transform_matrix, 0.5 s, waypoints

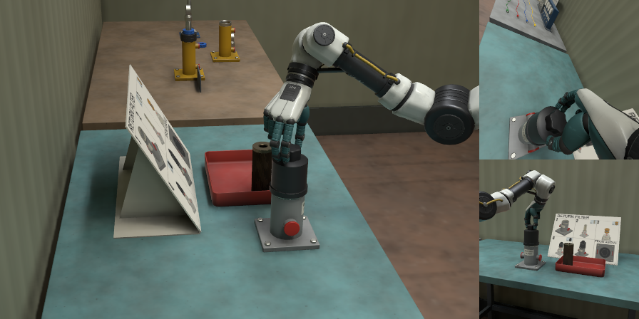R 593 -310 210, 0 -1 -100, 49 87 -1, 56, tips 15 11 124, 24 82 125, 7 82 125, -10 40 66, -22 39 60. Base. Camera 665 947 783, 2 -90 -43, -100 -4 2
matrix: -0.872 0.489 -0.002 0.593 0.489 0.872 -0.006 -0.310 -0.001 -0.006 -1.000 0.210; gripper: 0.056; thumb: 0.015 0.011 0.124; index: 0.024 0.082 0.125; middle: 0.007 0.082 0.125; ring: -0.010 0.040 0.066; little: -0.022 0.039 0.060
base: 0.000 0.000 0.000

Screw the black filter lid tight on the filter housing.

matrix: -0.993 0.114 -0.005 0.593 0.114 0.993 -0.001 -0.309 0.005 -0.001 -1.000 0.211; gripper: 0.025; thumb: 0.015 0.024 0.124; index: 0.024 0.070 0.126; middle: 0.007 0.070 0.125; little: -0.021 0.039 0.060
